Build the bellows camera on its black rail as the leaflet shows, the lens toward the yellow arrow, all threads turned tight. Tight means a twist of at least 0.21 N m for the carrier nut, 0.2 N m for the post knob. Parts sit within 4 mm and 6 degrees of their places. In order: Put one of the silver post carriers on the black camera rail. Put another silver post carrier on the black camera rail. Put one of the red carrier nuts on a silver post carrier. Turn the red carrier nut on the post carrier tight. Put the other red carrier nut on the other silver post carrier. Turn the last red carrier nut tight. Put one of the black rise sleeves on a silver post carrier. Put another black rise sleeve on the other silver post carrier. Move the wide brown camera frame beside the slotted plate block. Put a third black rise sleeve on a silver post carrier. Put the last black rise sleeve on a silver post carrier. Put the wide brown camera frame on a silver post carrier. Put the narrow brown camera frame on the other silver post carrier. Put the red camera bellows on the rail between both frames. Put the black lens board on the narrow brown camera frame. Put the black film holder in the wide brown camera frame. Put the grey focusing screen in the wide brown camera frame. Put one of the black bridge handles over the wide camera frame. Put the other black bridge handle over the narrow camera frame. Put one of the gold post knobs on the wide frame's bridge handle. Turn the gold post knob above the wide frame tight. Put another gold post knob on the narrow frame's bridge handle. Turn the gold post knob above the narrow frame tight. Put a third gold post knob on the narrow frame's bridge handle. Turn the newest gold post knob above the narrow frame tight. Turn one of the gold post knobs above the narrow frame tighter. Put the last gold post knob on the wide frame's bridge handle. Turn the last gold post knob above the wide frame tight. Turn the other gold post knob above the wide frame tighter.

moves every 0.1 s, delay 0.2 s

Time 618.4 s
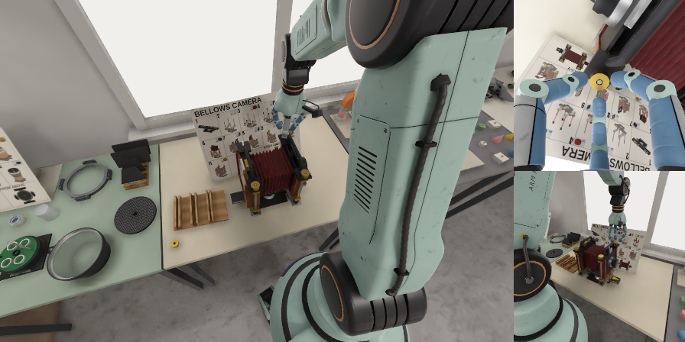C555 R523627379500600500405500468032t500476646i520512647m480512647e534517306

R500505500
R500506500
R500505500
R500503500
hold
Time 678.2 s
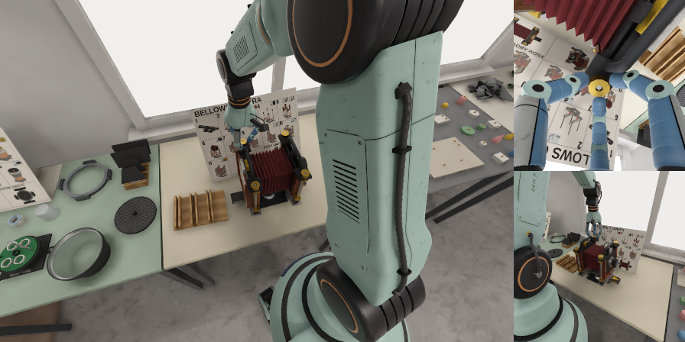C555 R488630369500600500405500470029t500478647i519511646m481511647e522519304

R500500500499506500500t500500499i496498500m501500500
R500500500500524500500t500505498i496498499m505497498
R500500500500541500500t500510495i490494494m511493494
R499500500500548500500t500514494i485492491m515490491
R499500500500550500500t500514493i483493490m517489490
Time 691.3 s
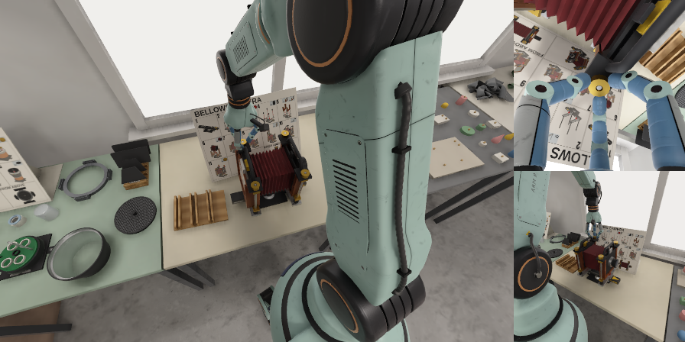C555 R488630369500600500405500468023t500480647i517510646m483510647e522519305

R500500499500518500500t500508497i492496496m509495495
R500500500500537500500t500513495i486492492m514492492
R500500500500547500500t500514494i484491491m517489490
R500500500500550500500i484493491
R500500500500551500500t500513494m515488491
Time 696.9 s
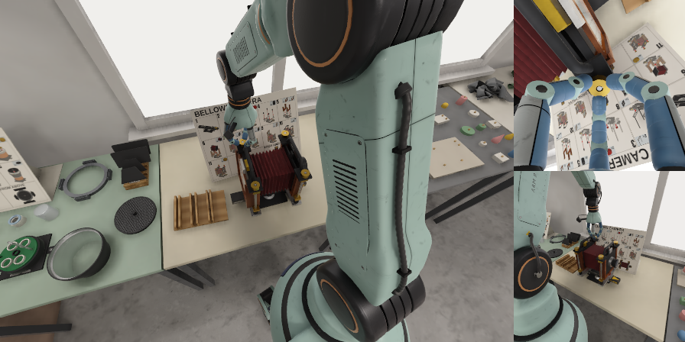C555 R488631369500600500432500573020t500482646i515509646m484509646e522519304

R500498500500484500500t500499500i500501500m499500500
R500499499500460500500t500498500i502502500m497501500
R500500499500449500500t500498500m498502500
R500500500500447500500t500498500
R500500500500448500500i501500500
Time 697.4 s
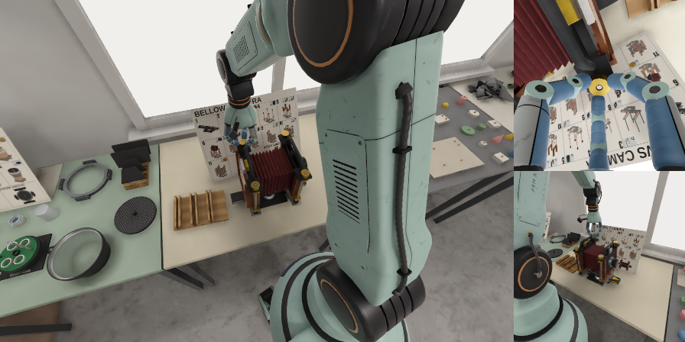C555 R488630369500600500416500554024t500480646i517510646m482509646e522519304

R500500500500451499500i502500500
R500500500500469499500t500499500i502501500m499501500
R500500500500489500500
Rt500499500
hold
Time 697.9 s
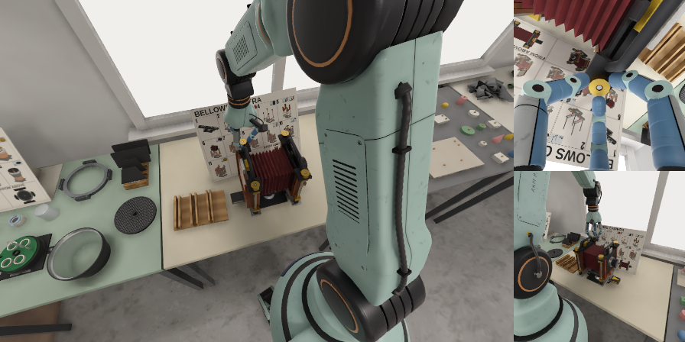C555 R488630369500600499404500472027t500478646i519511646m481510646e522519305

hold
hold
R500501500
hold
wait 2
R500500500500497500500t500505500i496498500m504498500
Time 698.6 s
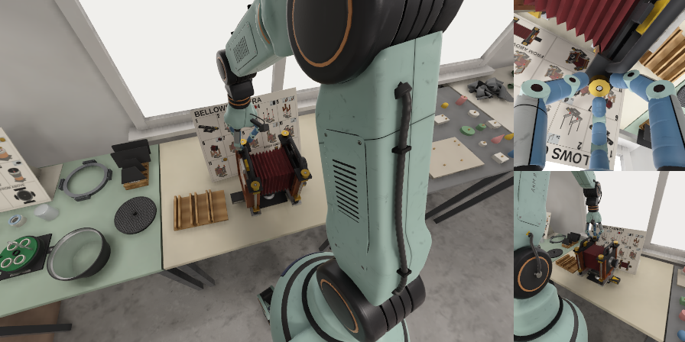C555 R488630369500600499405500470029t500477646i520511646m481511646e522519305

R500500500500495500500
R500500500500498500500t500505500i496498500
R500500500500506500500t500500501i500500501
R500500500500524500500t500504498i494497497m506497497
R500500500500541500500t500509495i488493493m512493494
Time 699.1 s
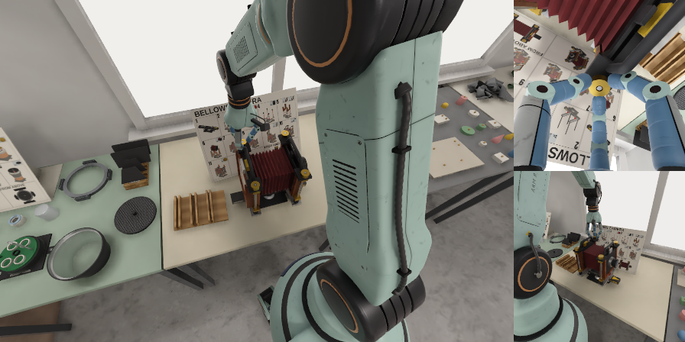C555 R488630369500600499405500470023t500481647i517510647m483510647e522519305

R500500500500548500500t500512494i485492492m514490492
R500500500500550500500t500512494i485492492m514489492
R500500500500550500500
R500499500500547501500m513489492
R500499500500529501500
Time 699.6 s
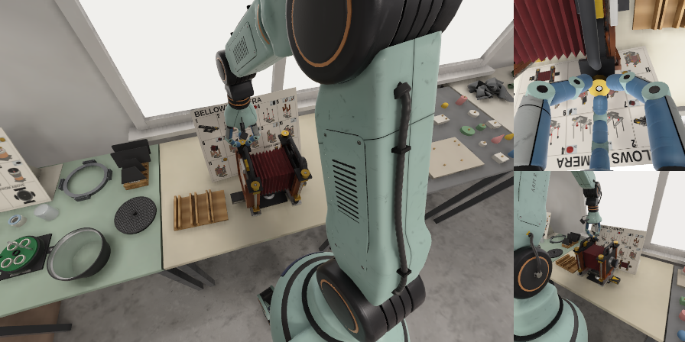C555 R488631369500600500416501554019t500482646i515509646m485510646e521519305

hold
Rt500510495i489493494m510491493
R500499500500500500500t500508496i492494496m508492495
hold
Rt500507497i493495496m507493496
R500500499500503500500t500503499i497498499m503497499
R500500499500506500500t500499500i500501500m500501500
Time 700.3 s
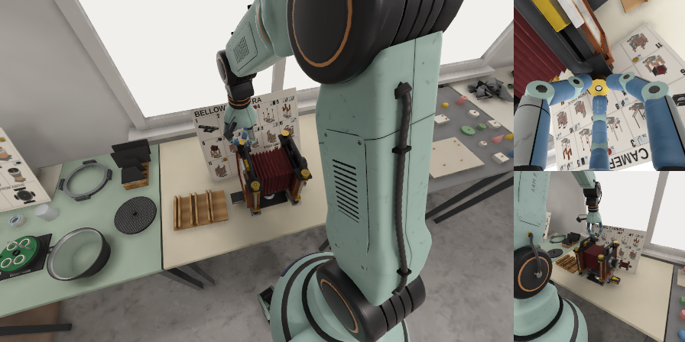C555 R488630369500600500432500574020t500482646i515509646m485509646e522519304

R500500499500488500500t500497500i502502500m498501500
R500500500500464500500
R500500500500451499500
R500500500500447499500
R500500500500447500500i501500500m499501500
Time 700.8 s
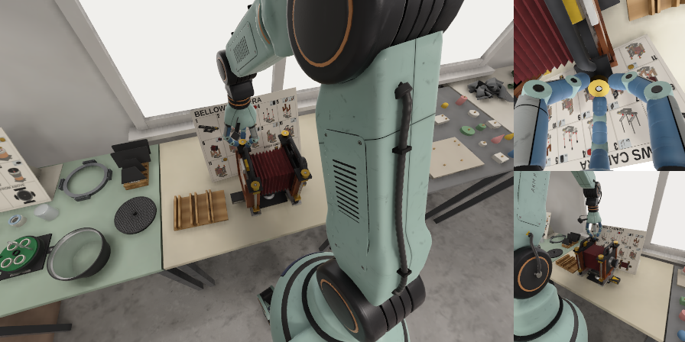C555 R488630369500600500408500540026t500479646i517511646m483510646e521519305

R500500500500449500500
R500500500500466500500t500499500i501500500
R500500500500486500500i501500500m499500500
Rm498500500
Ri501501500
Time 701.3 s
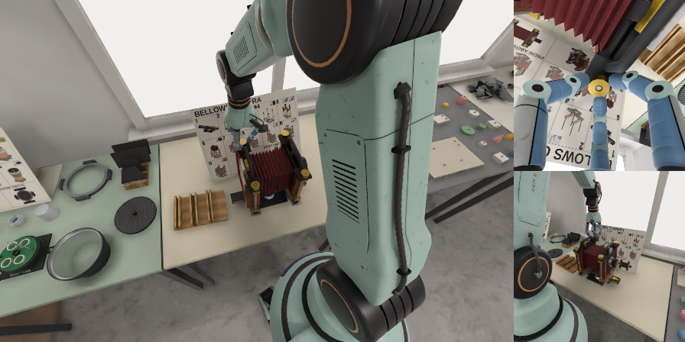C555 R488630369500600499404500471027t500478646i518511646m482511646e521519305

Ri501501501
R500500500500499500500t500504501i497498501m503498501
R500500500500496500500t500504500
Rt500505500i495497500m504498500
R500500500500501500500t500500499i495497500m505497500
R500500500500514500500i499499500m503499500
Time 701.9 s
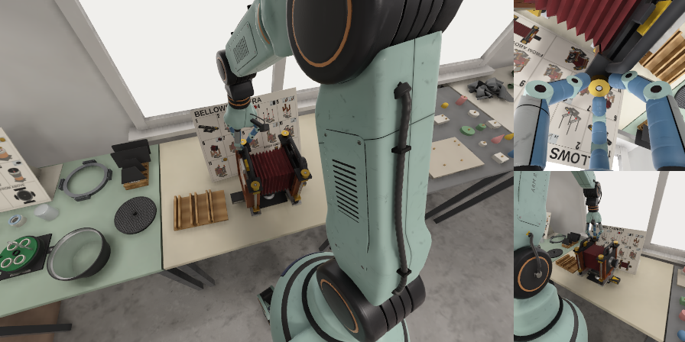C555 R488630369500600499406500467024t500480647i517510647m483510647e522519305

R500500500500533500500t500506498i493496496m506496497
R500500500500546500500t500512496i486493492m512493493
R500500500500550500500t500514494i482491489m517489489
R500499500500550500500i482492490
R500499501500550500500m516489490
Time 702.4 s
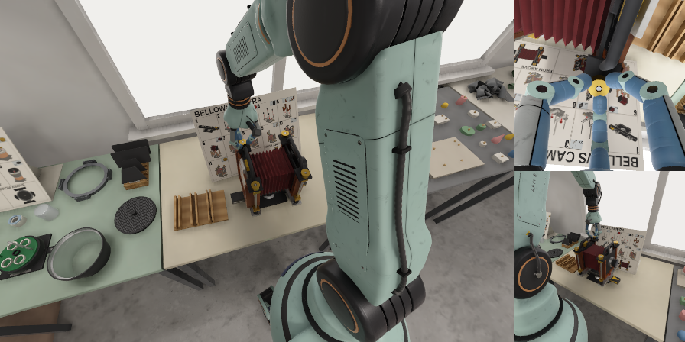C555 R488630369500600500400500509020t500482646i516507647m485510647e522519305

R500499501500539501500
R500499500500519501500i482493491
hold
hold
Rt500508496i487496494m511492494
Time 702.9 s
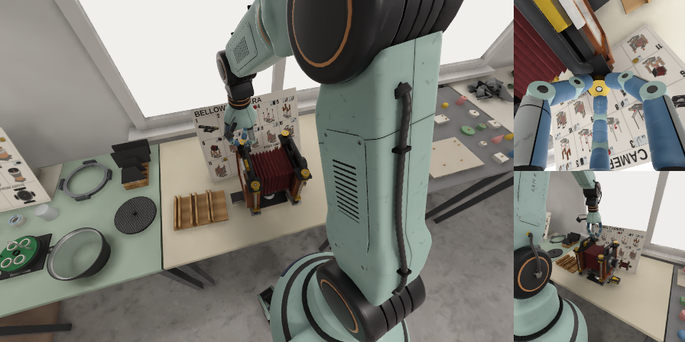C555 R488631369500600500432500573019t500483646i516507646m485510647e522519305

hold
hold
Ri487497494
R501498500
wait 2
R500499500500504500500i488496494m510492494
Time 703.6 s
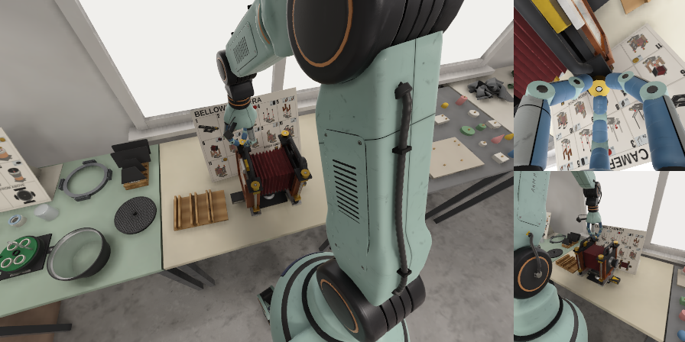C555 R488630369500600500432500573020t500482646i516508647m485510647e522519304

Rt500503499i495498498m504497498
R500499500500484500500t500499500i501500500m499500500
R500499501500460500500t500497500i502502500m498501500
R500499501501449500500t500496500i503502500m497502500
R500500500501448499500
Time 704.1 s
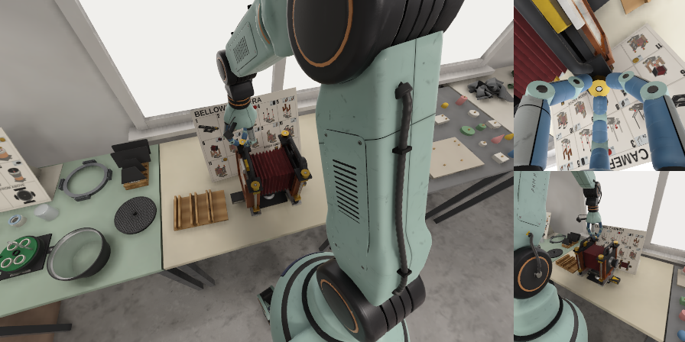C555 R488630369500600500427500569022t500481646i516508647m484510647e522519304

R500500499500448499500t500499500i503501500m498502500
R500500499500451500500i502501500m499501500
R500500500500470500500i501501500m499500500
R500500500500489500500
Rt500499501
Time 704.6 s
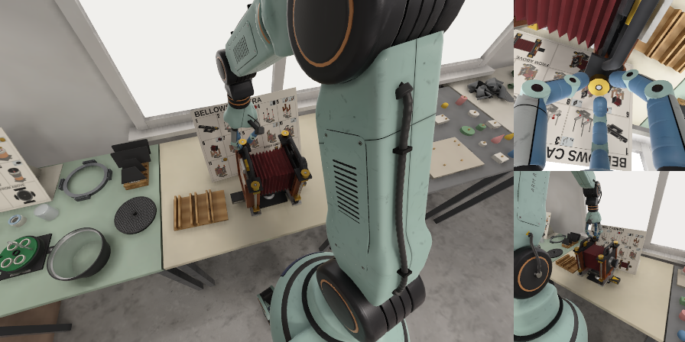C555 R488630369500600500402500479029t500478646i520510647m481512647e522518304

hold
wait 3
R500501500
hold
hold
hold
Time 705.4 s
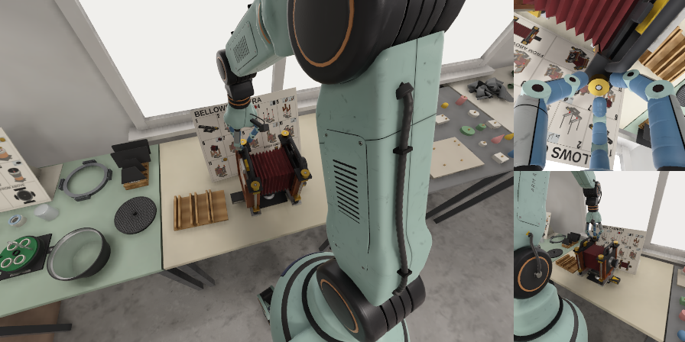C555 R488630369500600500405500470031t500477647i520511647m480512647e522519304

R500500500500497500500t500507500i495498500m505497500
R500500500500495500500
R500500500500498500500t500507499i495497499m505496499
R500500500500506500500t500501499i495497500m501499499
R500500500500524500500t500506498i496498498m505497498
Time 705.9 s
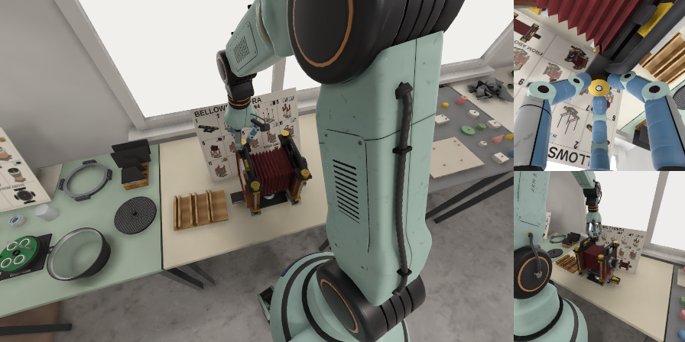C555 R488630369500600500406500466023t500481648i516509647m483510648e522519304

R500500500500541500500t500511495i490495494m511493494
R500500500500548500500t500515493i484492491m516490491
R499500500500550500500t500516492i482491490m517489490
R499499500500551500500t500515493
R499499500500547501500i483492491
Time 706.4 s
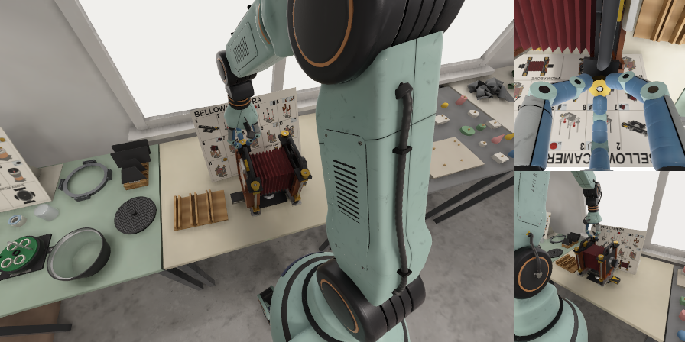C555 R488631369500600500404500527020t500483647i516508646m485510646e522519304

R500499500500529501500
hold
R500499501500502500500t500512494i484495492m514490492
Rt500510496i487496494m511491494
hold
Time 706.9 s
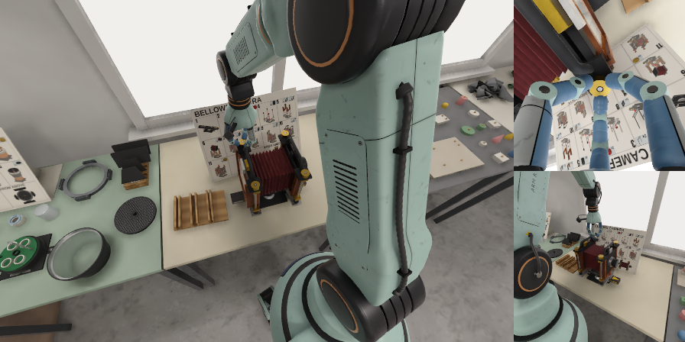C555 R488631369500600500432500573019t500483647i516507646m485510646e522519304

hold
R500500500500503500500t500505498i494498498m505497498
R500500500500505500500t500500499i501500500m500501500
R500499500500488500500t500497500i502501500m498502500
R500500500500464500500t500496500i504502500m496502500
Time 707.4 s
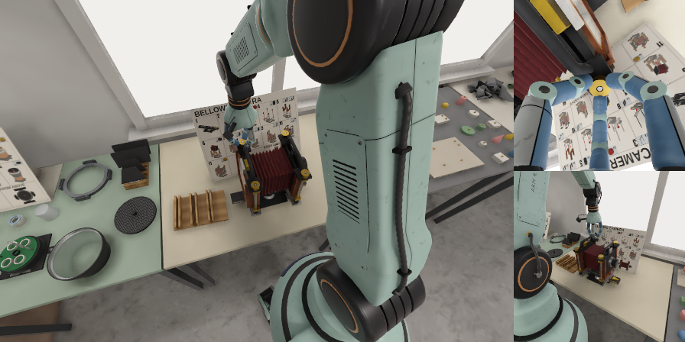C555 R488631369500600500435500576021t500482647i516508647m484510647e522519304

R500500500500451500500
R500500500500448500500t500497500
R500500500500447499500i500501500m499500500
R500500500500449499500i500501500
R500500500500465500500m500499500
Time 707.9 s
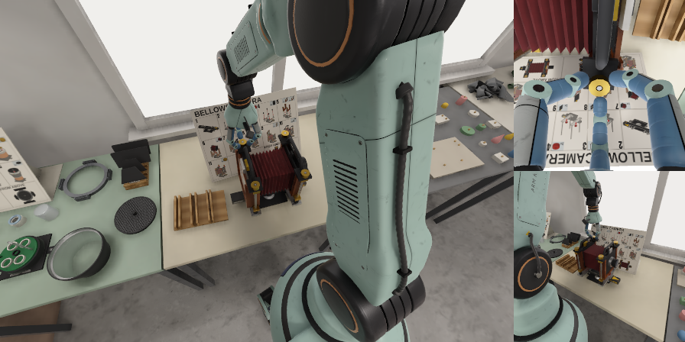C555 R488630369500600500400500502030t500477647i520510647m480513647e522519304

R500500500500486500500
Ri500501500
hold
hold
R500500500500497500500t500507500i495497500m505497500
R500501500500495500500
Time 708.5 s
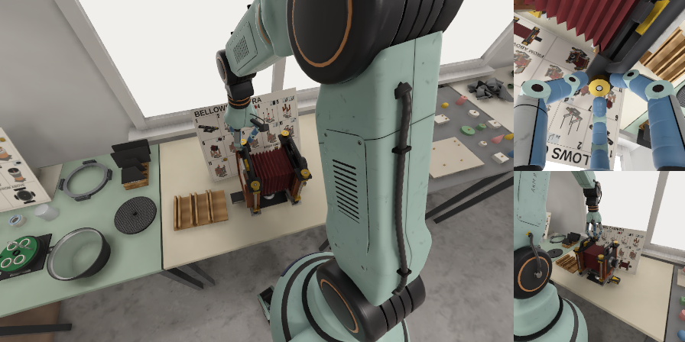C555 R488630369500600500405500470031t500476647i520511647m480512647e522519305

R500501500500498500500t500507499i494497499m505497499
R500500499500506500500t500502499i498499499m502499499
R500500499500524500500t500507497i492496496m508495496
R500500500500541500500t500512495i487492493m514491493
R500500500500548500500t500515493i483490491m518488490
